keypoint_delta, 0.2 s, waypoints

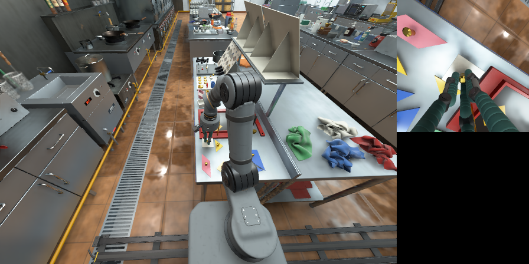R 58 640 494, 0 100 0, -97 0 24, 15. Base. Camera 1511, 0 75 66, 100 0 0

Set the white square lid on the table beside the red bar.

R535459502493500502507500498 B500500500
